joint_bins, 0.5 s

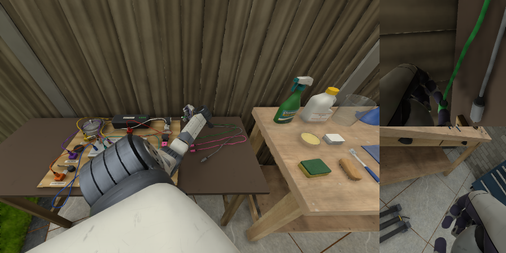R joints -46 70 67 124 79 -79 16, 392 -471 1092, 0 0 -100, 100 0 0, 6, tips 18 32 106, 18 62 108, 7 44 74, -10 40 66, -22 39 59. L joints 20 27 21 67 -37 -71 7, 442 713 832, -55 53 -65, -70 -72 0, 1, tips 18 -35 106, 18 -58 108, 7 -44 62, -10 -41 56, -22 -41 51. Torso joints 731. Base. Head 58 43. Camera 93 70 1447, 38 62 -69, 85 -52 0

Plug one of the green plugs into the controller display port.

128 128 128 128 128 128 128 18 128 128 128 128 128 128 128 128 128 128 128 128 128 128 128 122 131 146 163 157 111 99 0 128 128 128 128 127 129 128 127 128 128 127 128 128 127 128 128 128 128 128 128 128
